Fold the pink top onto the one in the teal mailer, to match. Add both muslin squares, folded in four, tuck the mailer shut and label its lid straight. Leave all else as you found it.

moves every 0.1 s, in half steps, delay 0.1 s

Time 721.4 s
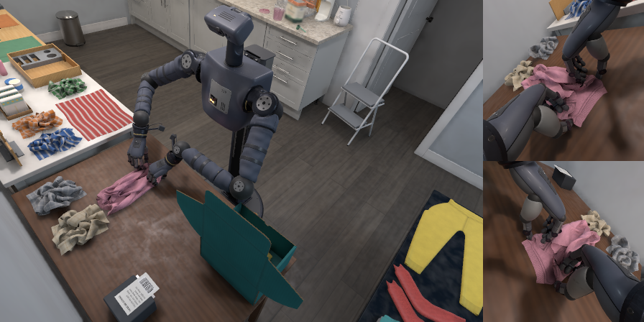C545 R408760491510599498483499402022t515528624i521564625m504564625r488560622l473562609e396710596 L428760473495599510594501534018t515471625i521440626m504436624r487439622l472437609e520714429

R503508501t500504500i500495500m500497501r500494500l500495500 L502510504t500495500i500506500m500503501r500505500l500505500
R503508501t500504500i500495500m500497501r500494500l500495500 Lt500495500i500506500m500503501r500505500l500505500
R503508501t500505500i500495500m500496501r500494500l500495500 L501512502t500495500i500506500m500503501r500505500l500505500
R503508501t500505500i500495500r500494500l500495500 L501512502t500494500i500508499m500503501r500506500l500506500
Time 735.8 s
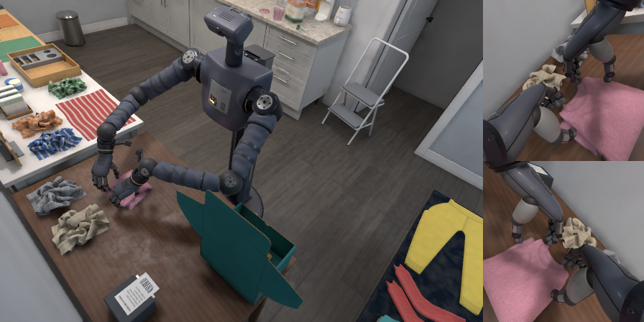C545 R384753454514599497477501403058t515511624i521583625m504583626r488584622l473586609e392710558 L403753438495599513592500538057t515489624i521417625m504417625r487416622l472414609e509709430

R502518499 L500516500
R502518499 L500516500
R500516500 L501516502
R500516500 L501516502
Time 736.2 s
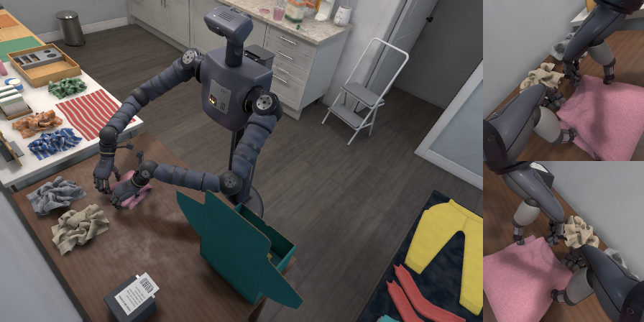C545 R384757454514599497477500403058t515510624i521583625m504583626r488584622l473586609e393712558 L403756438495599512592500539057t515489624i521417625m504417625r487416622l472414609e509710431

L500510500
L500504500
hold
hold
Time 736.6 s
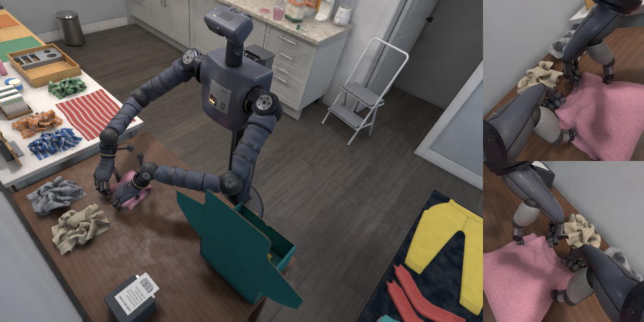C545 R384758454514599497477500403058t515510624i521583625m504583626r488584622l473586609e393712558 L403758438495599512592500539057t515489624i521417625m504417625r487416622l472414609e509711432

R500502500
R500504500 L500504500
L500508500
R502506499 L498510501
L498508501
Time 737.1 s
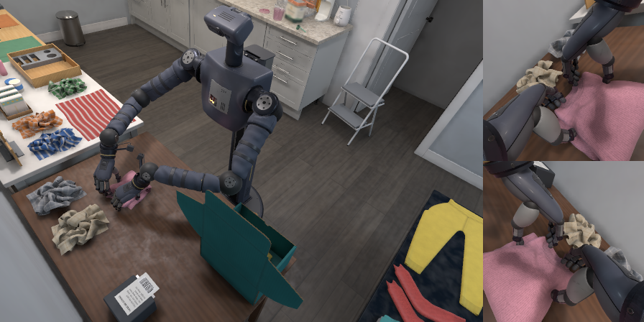C545 R384759454514599497477500403058t515510624i521583625m504583626r488584622l473586609e393712558 L403760438495599513592500539057t515489624i521417625m504417625r487416622l472414609e509711432

R500506500 L501510502
L501512502
R500506500 Lm500499501
Lm500498501
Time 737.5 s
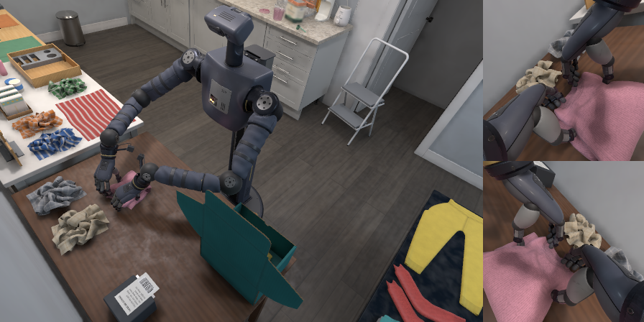C545 R385759454514599497477500403058t515510624i521583625m504583626r488584622l473586609e393712558 L403760438494599512592501539058t515490624i521417625m504418625r487416622l472414609e509712432

hold
Lm500498502
Lt500500501
R500506500m500501499 Lm501497502
R500508500 L501512502
L501514502
R500508500
hold
R500510500m500500501 Lm500496502
Lt500500499
hold
Lm499496501
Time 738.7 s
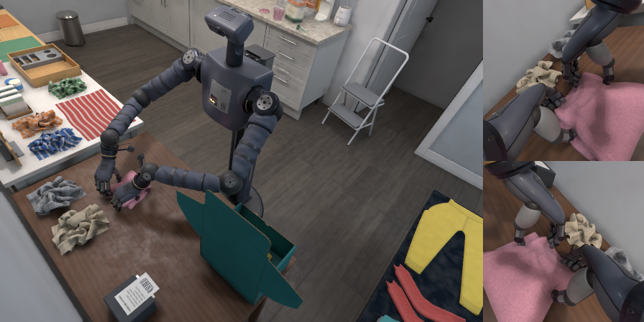C545 R385759454513599497477500403058t515510624i521583625m504584625r488584622l473586609e393712558 L403760438494599512592501539058t515490624i521417625m504417625r487416622l472414609e509712433

hold
Rt501501500i500499500m500499500r500499500 Lt500498500i500501500m499498501r500501500l500502500
Rt500505500i500495500m500495500r500495500l500496500 Lt500494500i500506500m500504500r500505500l500506500
Lm500505500
Rt500505500i500495500m500495500r500495500l500496500 Li500505500r500505500l500506500
Rt500505500i500495500m500495500r500495500l500496500 L503516501t500495500i500505500r500505500l500506500
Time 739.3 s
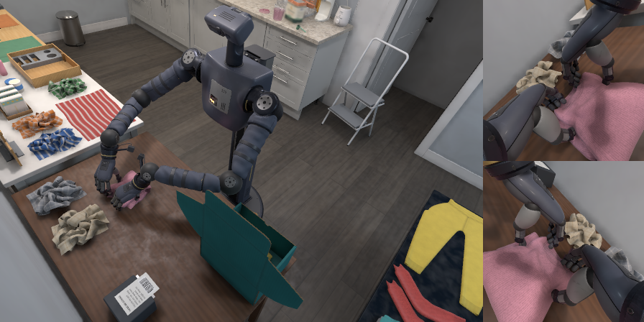C545 R385759454513599497477500403054t515511624i521579625m504580625r488580622l473583609e393712558 L403760438493599512592502539052t515487624i521421625m504419625r487420622l472419609e509712433

Ri500495500m500495500r500495500l500496500 Lm500504501r500505500l500506500
Rt501500500i500495500m500495500r500495500l500496500 Li500504500m500504501r500505500l500506500
Ri500495500m500495500r500495500l500496500 L502514499t500496500i500504500m500504501r500505500l500506500
Ri500495500m500495500r500495500l500496500 Lt500496500i500504500m500504501r500505500l500506500
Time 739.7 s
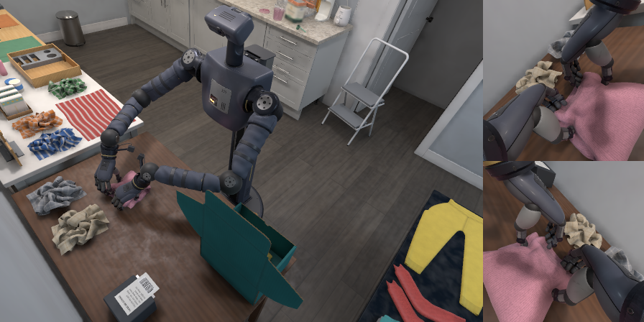C545 R385759454514599497477500403047t515512624i521573625m504574625r488573622l473578609e394713558 L403760439493599512592501539044t515484624i521426625m504423624r487427622l472427609e508712433

Ri500495500m500495500r500495500l500496500 Lt500496500i500504500m500504501r500505500l500505500
Rt500501500i500495500m500496500r500495500l500496500 Lt500495500i500504500m500504501r500505500l500505500
Ri500495500m500496500r500495500l500496500 Li500504500m500504501r500505500l500505500
Ri500495500m500496500r500495500l500495500 Lt500495500i500504500m500504501r500505500l500505500
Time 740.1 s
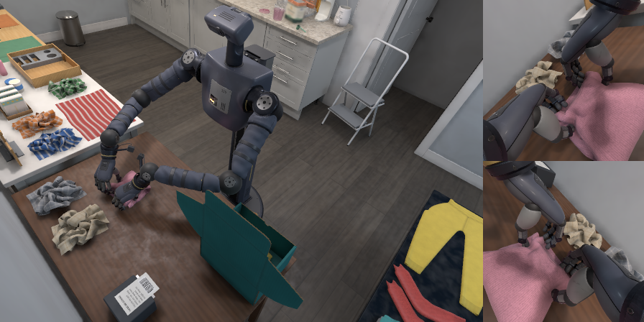C545 R385759454514599497477500403042t515511624i521567626m504569625r488567622l473573609e393713558 L403760438494599512592501539036t515480624i521430625m504427625r487433622l472434609e508712433

R498510501i500494500m500496501r500495500l500495500 Lt500495500i500505500m500504501r500505500l500505500
Ri500494500m500496501r500495500l500495500 Lt500495500i500505500m500504501r500505500l500505500
Ri500494499m500495500r500495500l500495500 Lt500495500i500505500m500504501r500506500l500505500
R500512500i500493500m500494500r500495500l500494500 L504514498t500495500i500505500m500504501r500506500l500505500
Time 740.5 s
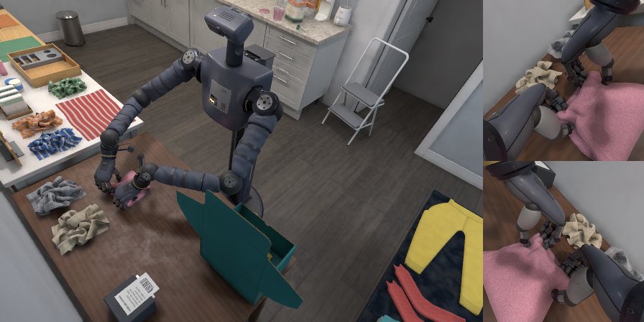C545 R385759454514599497477500403037t515511624i521562626m504565626r488561622l472567609e393712558 L403760438494599512592501539028t515477624i521435625m504432625r487438622l472439609e508712433

Ri500494500m500495500r500495500l500494500 Lt500494500i500506500m500504501r500506500l500505500
Ri500494499m500495500r500495500l500494500 Lt499494500i500506500m500504501r500506500l500505500
Ri500492499m500495500r500495500l500494500 Lt499494500i500506500m500504501r500506500l500505500
R499510503m500495500r500494500l500494500 Lt499493500i500507500m500504501r500506500l501505500
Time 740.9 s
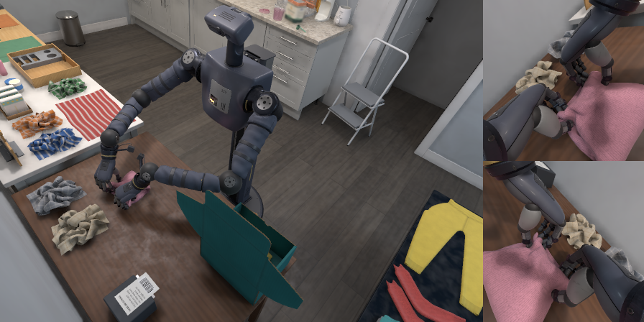C545 R385759453513599497477500403032t515511624i521556626m504559625r488555622l472560610e394713558 L403760439494599512592501539018t516472625i521440626m504437625r487446622l472445609e508712433

Ri499493499m500495500r500494500l500494500 Lt500493499i499507499m500504500r500506499l501504500
Ri499493498m500495500r500495500l500494500 Lt500492499i499508498m500504500
Rm500495500l500495500 Lt500492499i499508498m500504500
Rm500495500 Lt500497500i500506499m500504501
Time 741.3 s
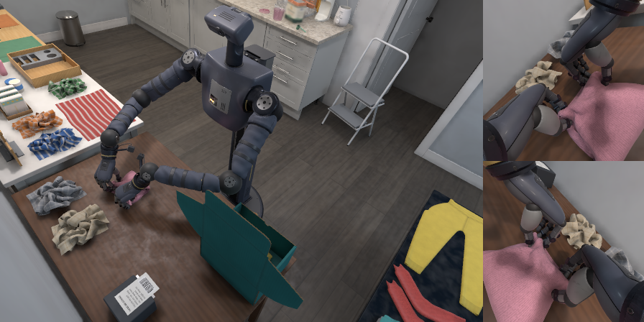C545 R385759453514599497477500403026t515511624i521551626m504553625r487549622l472552610e394713558 L403760439494599512592501539009t515468625i521445626m504442625r487452622l473451609e508712433

Rt500506501i500498500 Li500502499m500504500
Rt501526497i499490496m500496498 Lt500493499i500504499m499500500r500499500l500499500
Rt503542489i497481491m501492495 L504514498t501475492i498513495m500504498r501500500
R496512502t505551481i497477487m501487493 Lt504460482i498521491m500508496
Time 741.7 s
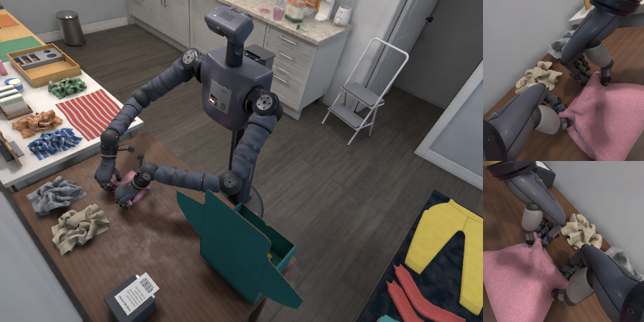C545 R385759453514599497477500403018t515515625i521548625m504549625r487547622l472549610e394713558 L403760439494599512592501539007t516468626i521448626m504444625r487452622l473451609e508712433

Rm501488494 Lt506453474i497527487m501512495r500501500l499501500
Rt505542481 Li498528486
Rt505542481 L503514496l500501500
Rt505543481i497476487 Lm500510495
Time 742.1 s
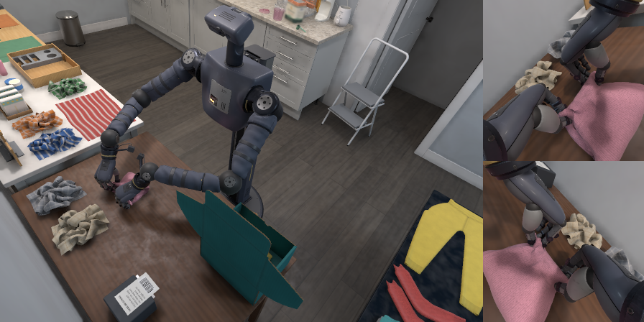C545 R385760454514599497477500403006t515526624i521548625m504546624r487547622l472549610e394713558 L403760439494599512592501539003t516465625i521447626m505446625r487451622l472451609e508712433

hold
L503516496
Rt505543480
hold
R496508500
hold
R496510500
hold
L503514496
hold
R498510501
L503516496
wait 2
R496512500
L503514496
hold
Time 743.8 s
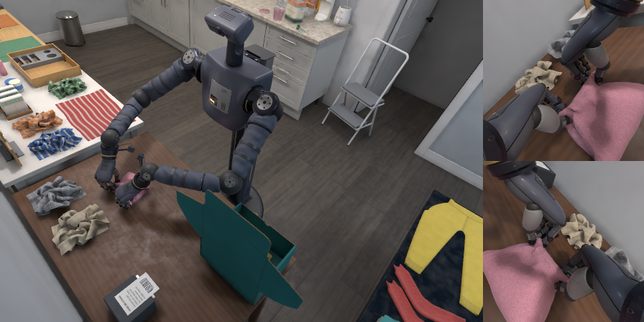C545 R385760454514599496477500403006t515527624i521549625m504547625r487547622l472549610e394713558 L403760439494599512592501539003t516465625i521447626m504446624r487451622l473451609e508712433

hold
R496502502 L504504496
R495492503 L504494496501500497500
R495484503 L504486496
R497478504 L507478496
R501474506 L508474498499500498500
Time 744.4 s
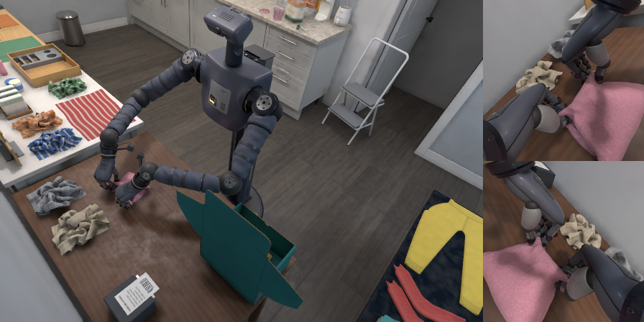C545 R385757454514599497477500403006t515528624i521549625m503547625r487547622l472549610e393712558 L403758438495599513592500539003t516464625i521447626m504446625r487451622l473451609e509711431

R502474508 L507474501
R499476507 L506478504
R499476507 L508478503
R502474508 L507476501
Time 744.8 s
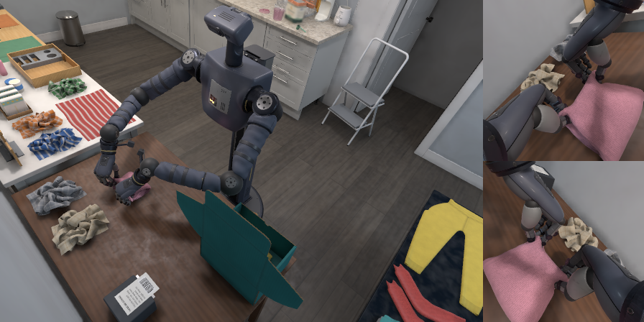C545 R385753455514599497477500403005t515528624i521549625m503548625r487547622l472549610e392711559 L404753439495599513592499539003t516464625i521447627m504446625r487451622l473451609e509710431

R502476508 L507478501
R498484505 L506486499
hold
L503500496
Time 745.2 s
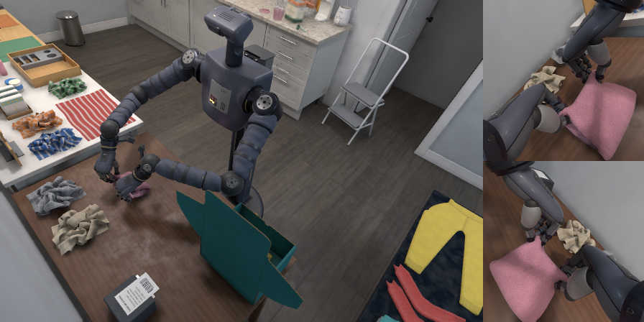C545 R386749456514599497477500403005t515528624i521549625m503548625r487547622l472549610e391710561 L405749440495599513592499539003t516464625i521447627m504446625r487451622l473451609e510709430

R496498502
hold
R500490504 L505492502
R507476510 L510478506500500500500
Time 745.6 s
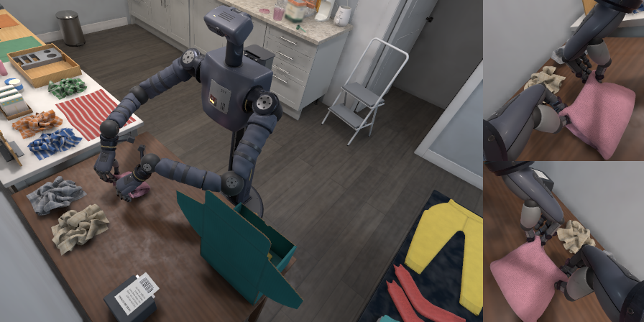C545 R386749456514599497477500403005t515528624i521549625m503548626r487547622l472549610e391709561 L406749440495599513592499539003t516464625i522447627m504446625r487451622l473451609e510709429

R512464514 L512466510t505455474
R513460516501502502500 L513460513
R513464516 L514464515
R512470514 L513474513
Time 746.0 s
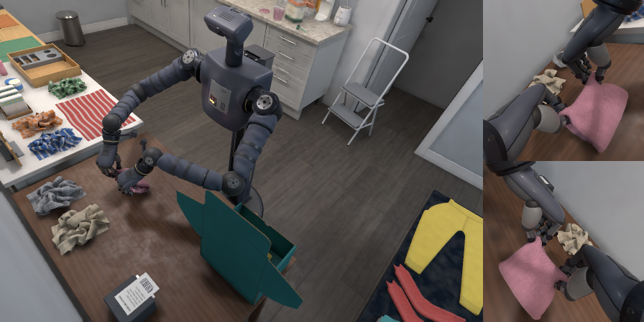C545 R390741459513599497477500403005t515528624i521549625m503548625r487547622l472549610e389708563 L408741444495599513592500539003t516464625i521447627m504446625r487451622l473451609e511707428

R510476515 L513480513
R510478515 L515480512500500500500
R513480516 L515480512e506490490
R513480516 L513480513
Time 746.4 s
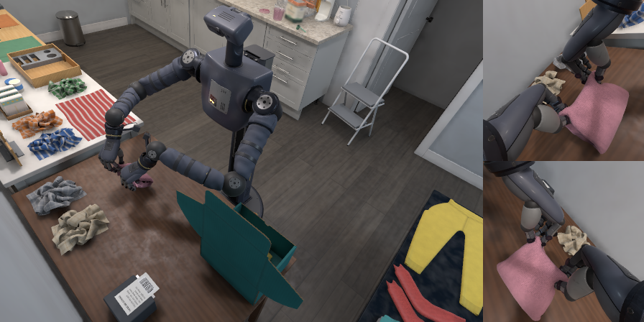C545 R392736462513599497477500403005t515528624i521549625m503548625r487547622l472549610e388706565 L411737446495599513592500539003t516464625i521447627m504446625r487451622l473451609e512706427

R508484512 L510484511
hold
R499496503
hold
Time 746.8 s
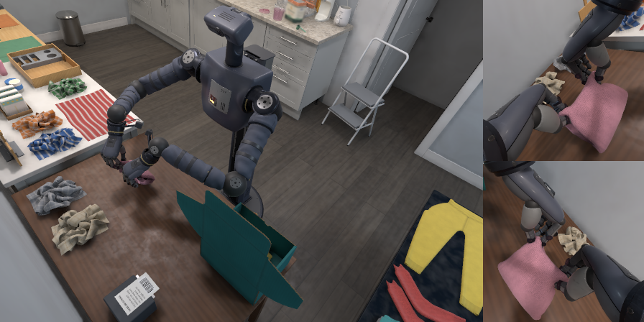C545 R394734464513599497477500403005t515528624i521549625m503548625r487547622l472549610e388706567 L412735448495599513592500539003t516464625i521447627m504446625r487451622l473451609e512705426

L502500499
hold
hold
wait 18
R520466508498498501500 L520466508496500502500
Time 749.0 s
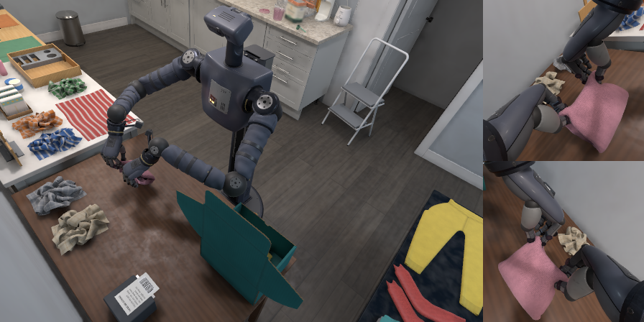C545 R394734464513599497477500403005t515528624i521549625m503548625r487547622l472549610e388706567 L412735448495599513592500539003t516464625i521447627m504446625r487451622l473451609e512705426

R541432515497498504500 L542432517496500504500
R551414521496500504500 L553416520496500504500
R552416519496500504500 L552420519496502504500
R552430510495502503500 L548432507495504503500
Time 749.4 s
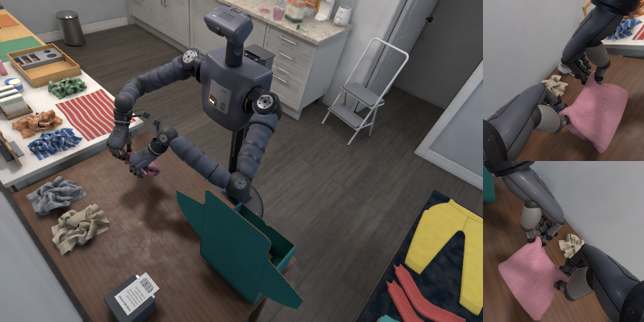C545 R402721467511599494477497403005t515528624i521549625m503548626r487547622l472549610e387703567 L421721451491599510592504539003t516464625i521447627m504446625r487451622l473451609e515703423

R553444502496506502500 L547446496496508502500
R555448499497510504500 L550450493496510502500
R556448496497510504500 L552450492496510502500
R557448498497508504500e499478449 L552450492496510502500
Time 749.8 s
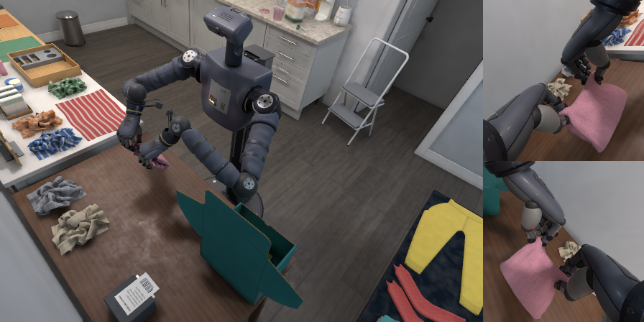C545 R414708467508599491472493404005t515528624i521549625m503548626r487547622l472549610e386701561 L431709451490599507594508534003t516464625i521447627m504446625r487451622l473451609e522698419

R555452499497508504500 L549452491498510501500
R551464494496512502500 L545464486498512501500
R550478488498514501500 L542478481499514503500
R551484485499516503500 L540486477499516503500
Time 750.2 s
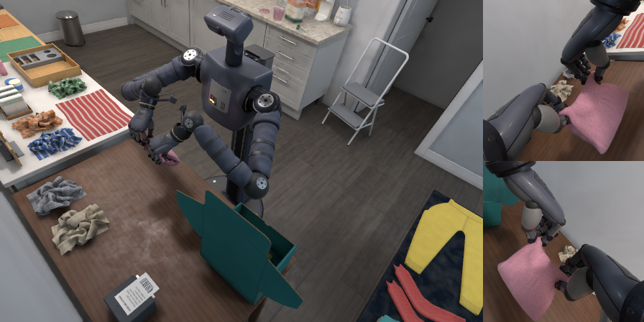C545 R426699465505599487463490407005t514528624i521549625m503548626r487547622l472549610e387697545 L442699448488599506597510524003t517464625i521446627m504446625r487451622l473451609e533692414

R553484485499516503500e512476436 L541486475498516501500
R552484487499514503500e510458439 L542484477498516501500e559482493
R546484490499514503500e508456445 L537484481499514503500
R529490495e507472465 L523490488499508503500
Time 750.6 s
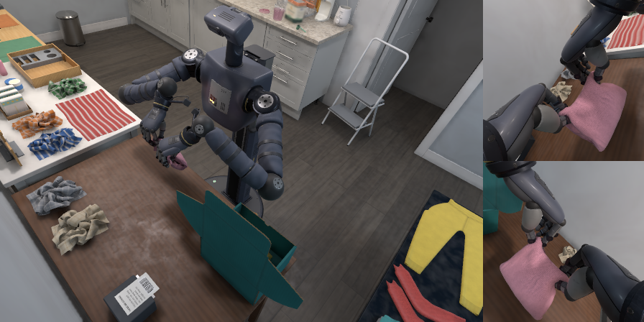C545 R436696462501599486455488412005t514528624i521549625m503548626r487547622l472549610e389692535 L450696443487599506598512514003t517464625i521446627m504446625r487451622l473451609e543690413

Re502490490
R498500501
hold
B500500501
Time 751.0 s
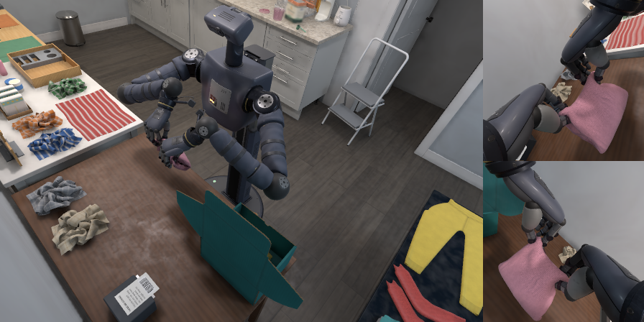C545 R438696462501599486453488413005t514528624i521549625m503548626r487547622l472549610e390688530 L452696442487599506599513512003t517464625i521446627m504446625r487451622l473451609e548689413

B500500507
B500500519
B500500534
R502500499 L503500496 B500500547
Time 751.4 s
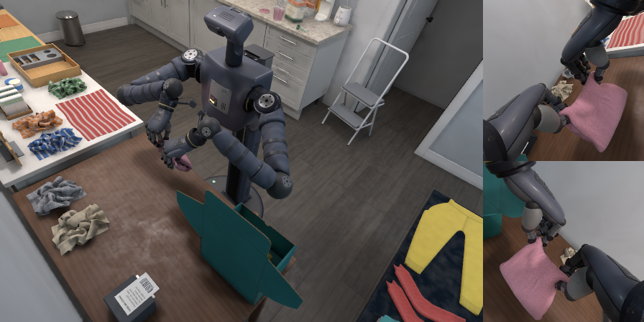C545 R443696458502599486457488410005t514528624i521549625m503548626r487547622l472549610e391688524 L457696439487599505598512517003t517464625i521446627m504446625r487451622l473451609e554689415

R504498498 L505500497 B500500557
B500500565
R503498501 B500500570
B500500574
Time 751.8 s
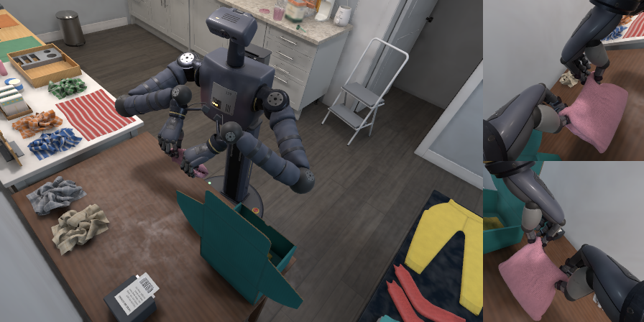C545 R460695446504599487475488404005t515529624i521550625m503548626r487547622l472549610e397688501 L478696431486599503593513535003t516464625i521446627m504446625r487451622l473451609e578689426

R500500500 B500500575
L502500499 B500500573
B500500568
B500500561
